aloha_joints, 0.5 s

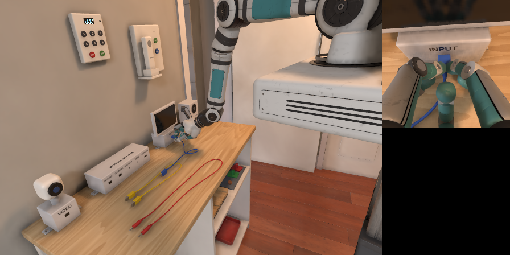R joints 15 78 87 -39 -43 160, 734 -66 42, 78 24 -58, -32 -64 -70, 24, tips 0 -14 146, 12 -4 148, 16 19 144, 13 -17 94, -22 -9 144. Torso joints 868. Base. Camera -39 570 512, 67 -63 -39, -71 -70 -9
[0.256, 1.362, 1.524, -0.684, -0.743, 2.795, 0.15, 0.000, -0.014, 0.146, 0.012, -0.004, 0.148, 0.016, 0.019, 0.144, 0.013, -0.017, 0.094, -0.022, -0.009, 0.144, 0.868, 0.000, 0.000, 0.000]

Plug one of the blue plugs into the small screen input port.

[0.254, 1.364, 1.525, -0.689, -0.740, 2.798, 0.16, 0.000, -0.014, 0.146, 0.017, -0.006, 0.147, 0.016, 0.019, 0.144, 0.013, -0.017, 0.093, -0.023, -0.009, 0.144, 0.868, 0.000, 0.000, 0.000]
